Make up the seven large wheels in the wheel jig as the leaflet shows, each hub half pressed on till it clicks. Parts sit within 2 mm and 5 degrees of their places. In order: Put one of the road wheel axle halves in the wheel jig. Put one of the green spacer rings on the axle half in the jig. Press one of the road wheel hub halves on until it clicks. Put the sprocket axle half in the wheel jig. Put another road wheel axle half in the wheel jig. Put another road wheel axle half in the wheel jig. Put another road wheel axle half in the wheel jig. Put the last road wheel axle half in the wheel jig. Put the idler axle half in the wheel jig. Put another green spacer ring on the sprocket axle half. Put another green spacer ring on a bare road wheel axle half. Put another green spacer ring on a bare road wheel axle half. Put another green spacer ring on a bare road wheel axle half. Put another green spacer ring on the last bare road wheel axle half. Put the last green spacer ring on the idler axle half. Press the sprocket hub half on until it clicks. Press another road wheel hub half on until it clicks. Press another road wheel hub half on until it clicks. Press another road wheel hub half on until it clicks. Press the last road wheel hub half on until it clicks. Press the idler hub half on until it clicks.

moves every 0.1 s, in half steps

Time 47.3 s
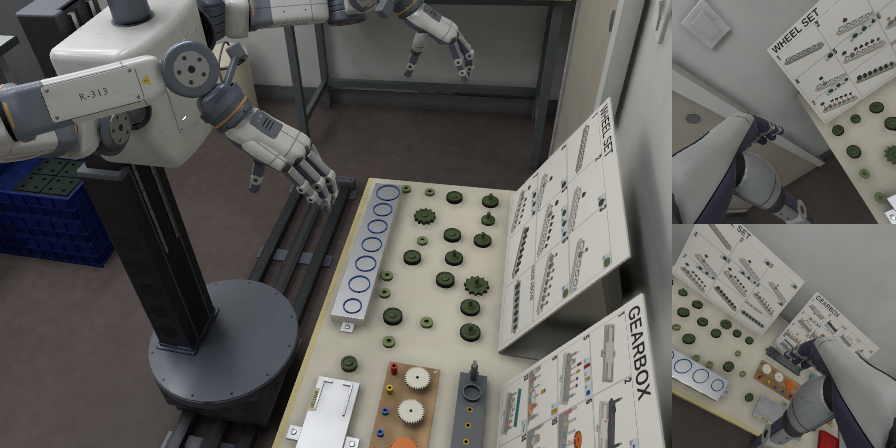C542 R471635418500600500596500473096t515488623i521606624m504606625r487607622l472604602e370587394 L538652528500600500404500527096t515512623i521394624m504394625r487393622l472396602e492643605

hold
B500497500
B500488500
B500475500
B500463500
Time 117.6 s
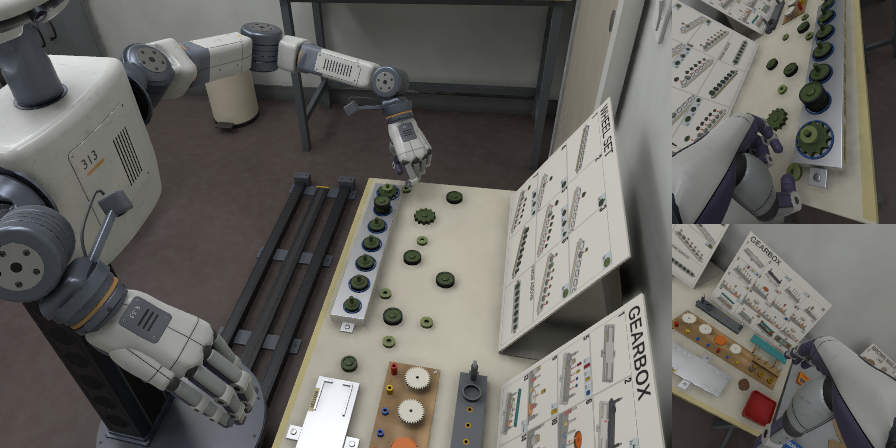C542 R450635338500600500596500474096t515488623i521606624m504606625r487607622l472604602e347596321 L520712515500600500467500594017t517475606i517431608m507456573r490461563l478460557e442651573

Lr500500502
L500500500m500500501r500500502l501500501
hold
L501502502r500499501l501501501
L500514500
L499526498
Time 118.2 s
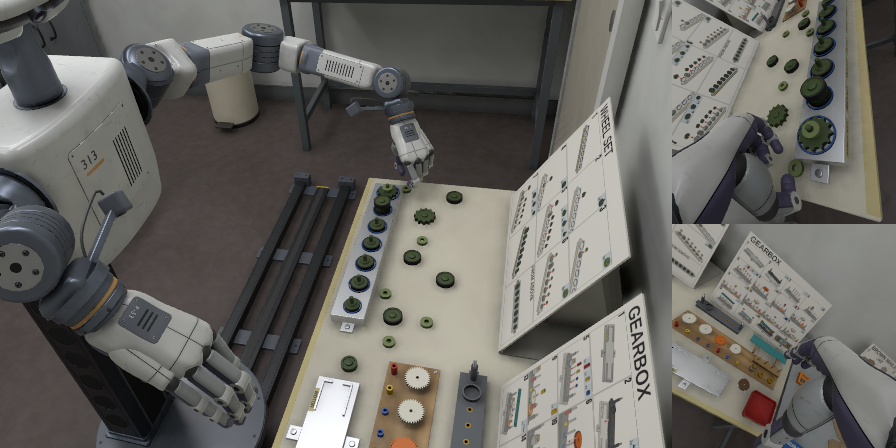C542 R450635338500600500596500474096t515488623i521606624m504606625r487607622l472604602e347596321 L521713516500600500466500594017t517475606i517432608m507456574r490460566l479460559e442651572

L497532499
L500530500l500500501
L500524500
L500514500t501495500i501506500
L500506500
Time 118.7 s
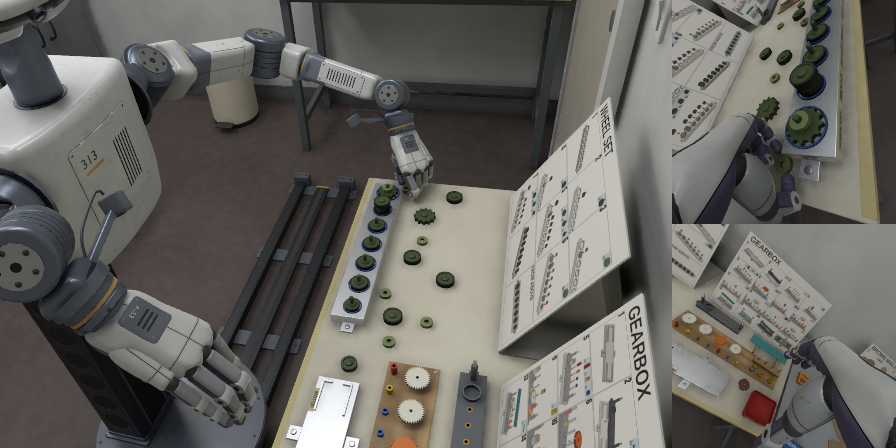C542 R450635338500600500596500474096t515488623i521606624m504606625r487607622l472604602e347596321 L520719516500600500467500594015t517474606i517433608m507456574r490460566l478461560e443654571

Li501505500
Lt500498500i500505500
Lt499501499i500502499m500500499l500500499
Lt500498498i501504498m500500497r500500498l501500498
Lt500495497i501505497r500500497l501500497
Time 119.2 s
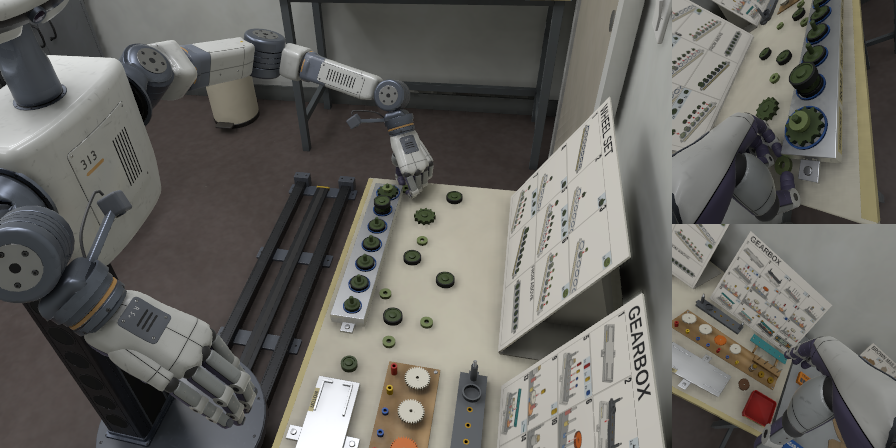C542 R450635338500600500596500474096t515488623i521606624m504606625r487607622l472604602e347596321 L520720516500600500467500594010t517472606i518438607m507456573r490460566l479460559e443654571

Lm500500497r500500497
L500498500t500495499i501507498m500500497r500500497l501500497
L500474500m500500497r500500497
L499444498t500496498m500500497r500500497l500500498
L494422487500498500500m500500497r500500497l500500498
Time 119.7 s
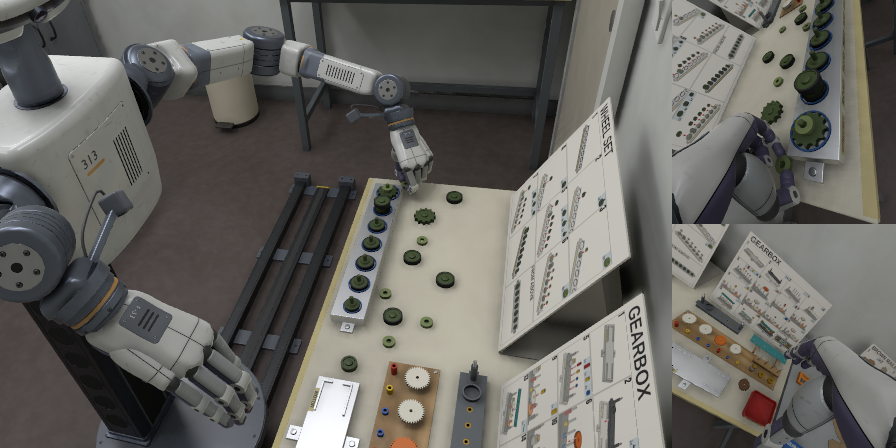C542 R450635338500600500596500474096t515488623i521606624m504606625r487607622l472604602e347596321 L520714516500600500467500594009t518470607i518437609m507456568r490460561l479460555e442652572

L484424472500496500500
L473450444500492500500i501507496m500500497r500499497l500499498
L460482424500490500500
L454498411500488500500
L454500411498486501500m500499498r500499499l500499499
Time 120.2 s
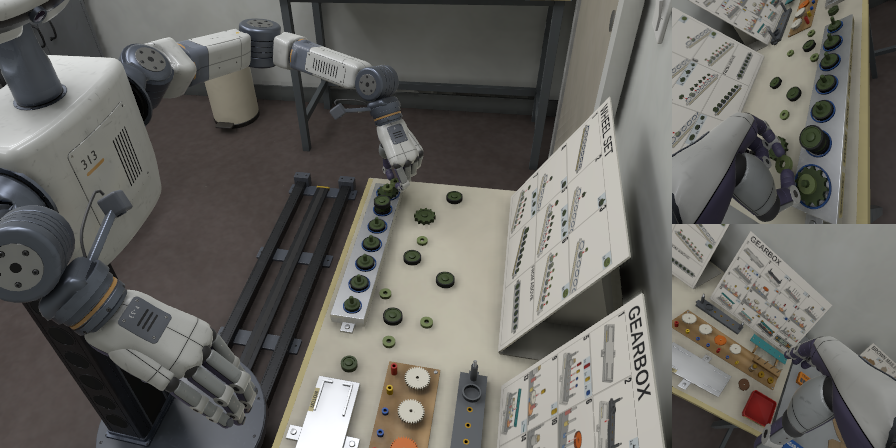C542 R450635338500600500596500474096t515488623i521606624m504606625r487607622l472604602e347596321 L512704500500600501460499591009t518470606i518437608m507456564r490459557l478459552e441649574

L454504411498488501500e514506488
L454510416500488500500
L464512431500490500500r499499499
L478510455498494501500
L489506478
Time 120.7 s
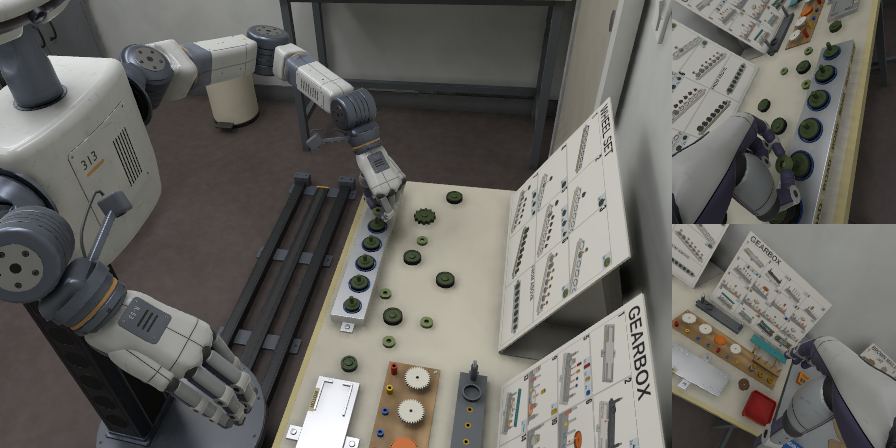C542 R450635338500600500596500474096t515488623i521606624m504606625r487607622l472604602e347596321 L503706481500600500451500587009t518470606i518437608m507455563r490458556l478458551e445652570

hold
hold
hold
L500504500
L498508501
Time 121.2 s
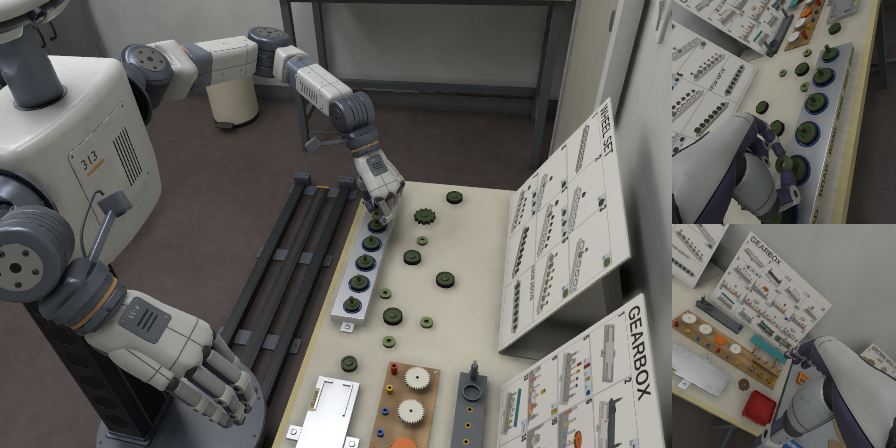C542 R450635338500600500596500474096t515488623i521606624m504606625r487607622l472604602e347596321 L502706480500600500451500587009t518470606i518437608m507455563r490458556l478458551e446653570

L498516501
L500520500
L500522500
L500518500
hold
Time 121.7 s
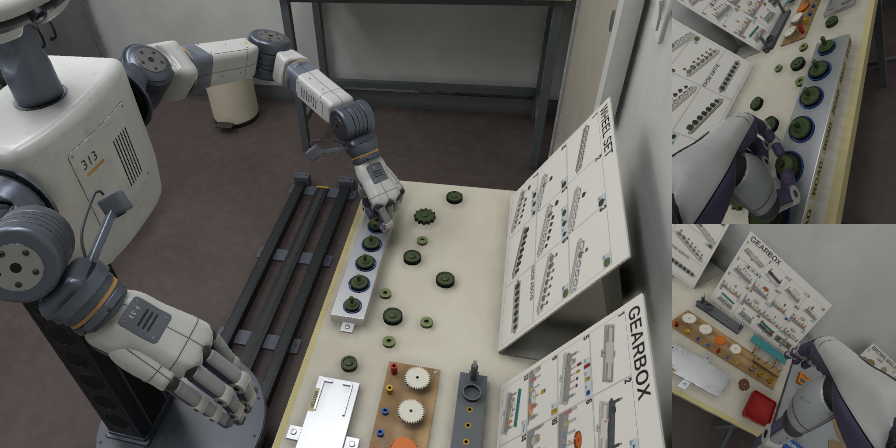C542 R450635338500600500596500474096t515488623i521606624m504606625r487607622l472604602e347596321 L502711480500600500451500587009t518470606i518437608m507455563r490458556l478458551e445654569

hold
L500500500
hold
Lt499497499i501506497r500499500
L500500500500498500500t500499499i501502499
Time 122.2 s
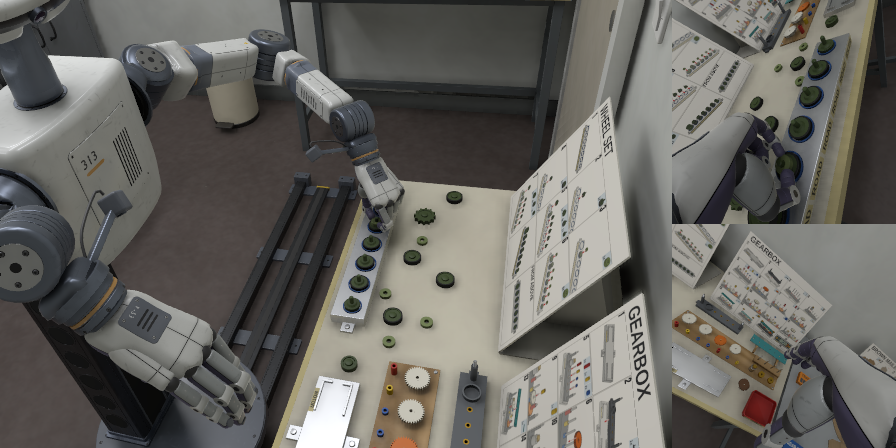C542 R450635338500600500596500474096t515488623i521606624m504606625r487607622l472604602e347596321 L502711480500600500451500587009t518470607i518437608m507455563r490458556l478458551e445654569

Lt500501500i500499500r500501500
Lt500504501i500497500r500501500
L502498499t500506501i499495500
L506484499t499504500
L517470494t499501499m500501505r500501502l500501503
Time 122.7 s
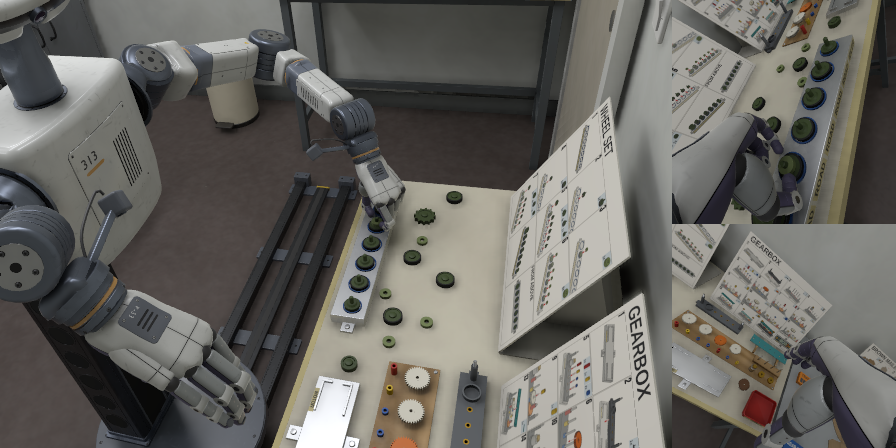C542 R450635338500600500596500474096t515488623i521606624m504606625r487607622l472604602e347596321 L503709480500600500450500587017t518476607i517432608m507455563r490459556l478459552e446654569

L541470484i500499499m500502507r500501506
L564484475m500502507l501503504
L581504469m500500506l501502503
L583522468r500500502l501501503
L564530475m500499503r500500502
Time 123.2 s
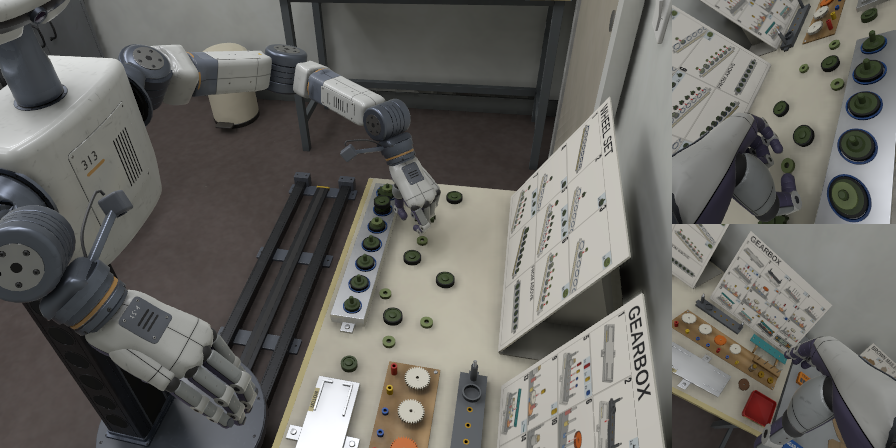C542 R450635338500600500596500474096t515488623i521606624m504606625r487607622l472604602e347596321 L521709473499600500451500587016t517475606i517431607m507457573r490460563l479461557e455658558

L544528485r500500502l500500502
L523516493501500497500r500500502
L508506498r500500502l500500502
hold
hold
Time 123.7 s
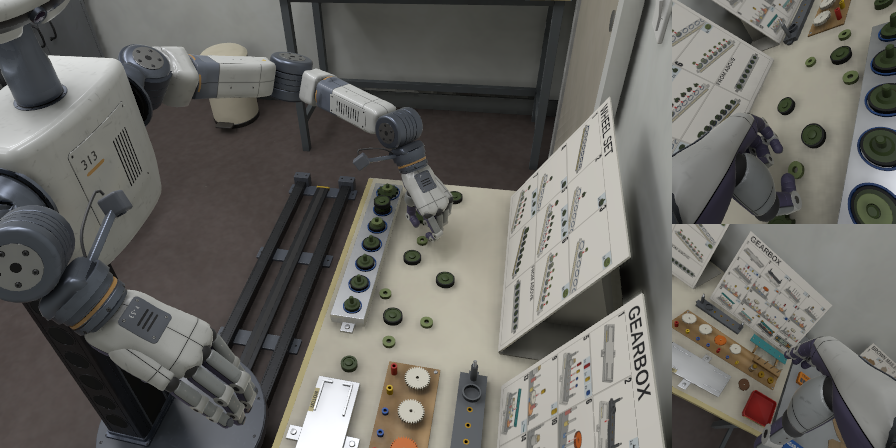C542 R450635338500600500596500474096t515488623i521606624m504606625r487607622l472604602e347596321 L525712472500600500451500587016t517475606i517431607m507456574r490460566l478461560e458660553

L498514501
L498526501
L498532501
L501530502e499504498
L498526501
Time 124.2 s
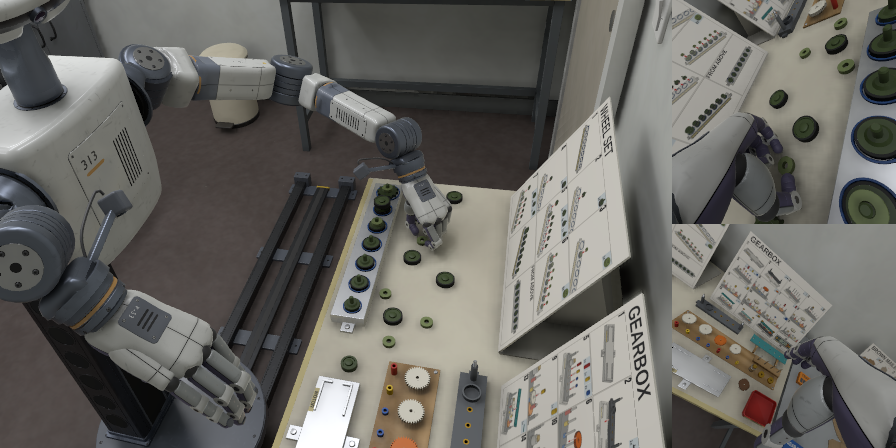C542 R450635338500600500596500474096t515488623i521606624m504606625r487607622l472604602e347596321 L525719472500600500451500587016t517475606i517431607m507456574r490460566l478461560e458662552

L500514500t500495500i500505500
L500508500
Li500505500
Lt500498500i500504500
Lt500502500i500501500
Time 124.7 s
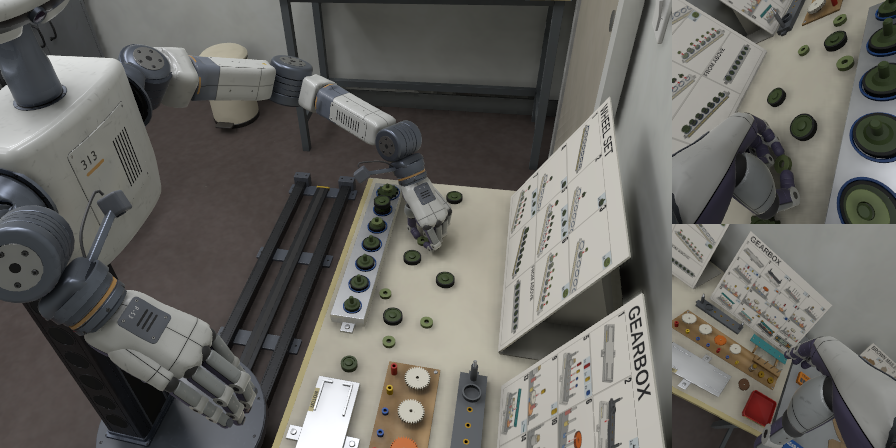C542 R450635338500600500596500474096t515488623i521606624m504606625r487607622l472604602e347596321 L525720472500600500451500587010t517471607i518436608m507456574r490460566l478461560e458663552

Lt500500499i500502499m500500499r500500498l501499498
Lt500496498i501504498m500500497r500500497
Lr500500497l501500497
L498498501t501494498i501506498m500500497r500500497l501500497
L498488501m500500497r500500497
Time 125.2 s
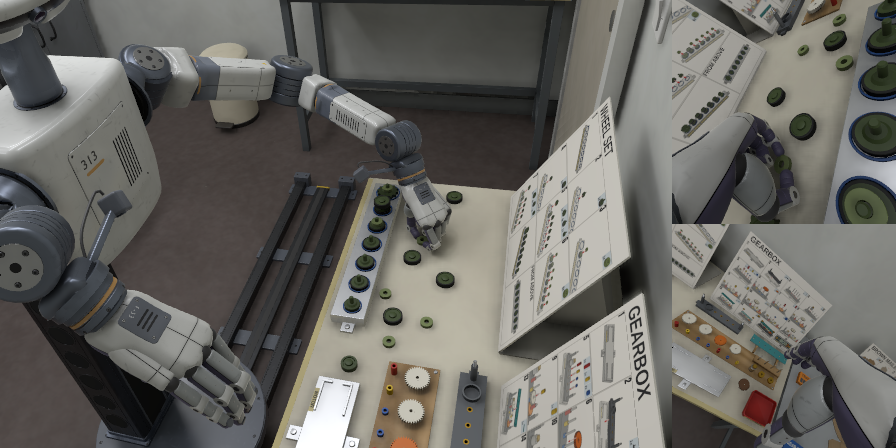C542 R450635338500600500596500474096t515488623i521606624m504606625r487607622l472604602e347596321 L525720472500600500451500587009t518470606i518437607m507456570r490460562l479461556e458663552

L495476498500502500500m500500497r500500497l500500498
L478458495500508500500m500500497r500500497l500500498
L457446490500512500500t500495498m500500497l500500498
L438442488500518500500i501507497m500500497r500499497l500499498
L426450485500522500500
